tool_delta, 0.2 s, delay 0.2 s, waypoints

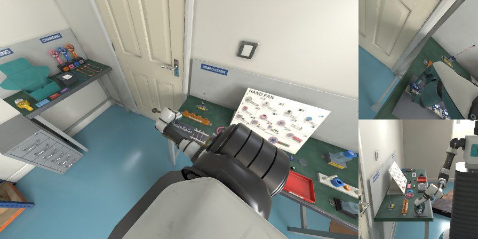R -40 713 532, -1 100 -2, 41 2 91, 14, tips 15 26 124, 15 67 125, 6 43 70, -10 40 62, -21 40 56. Base. Head -48 52. Camera 1540, 0 79 61, 100 0 0

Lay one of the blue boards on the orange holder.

R495512487499501499497t500502500i500499500m500500500r500500501l501500501 B500499500
